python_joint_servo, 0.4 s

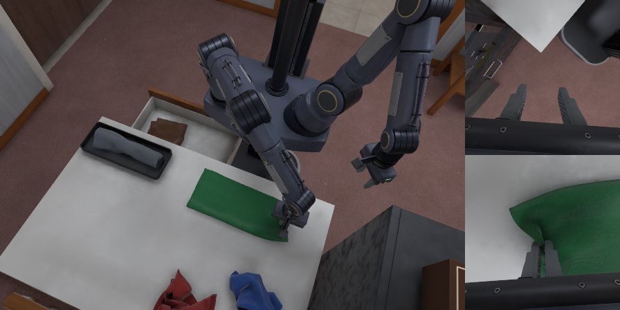R joints -41 83 7 70 -32 48 69, 400 191 814, 0 -3 -100, 0 -100 3, 6. L joints 60 -8 26 132 -19 44 -77, 243 365 1022, 0 0 -100, -82 -57 0, 45. Torso joints 589. Base. Camera 800 98 1940, -45 -13 -88, -36 93 5
right.servo_j([-0.710, 1.445, 0.123, 1.219, -0.556, 0.830, 1.197])
right.gripper.move(0.006)
left.servo_j([1.053, -0.133, 0.450, 2.306, -0.332, 0.775, -1.346])
left.gripper.move(0.045)
torso.move(0.589)
base.move(0.000, 0.000, 0.000)

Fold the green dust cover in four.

right.servo_j([-0.705, 1.423, 0.123, 1.245, -0.555, 0.823, 1.195])
right.gripper.move(0.007)
left.servo_j([1.053, -0.135, 0.451, 2.306, -0.331, 0.776, -1.347])
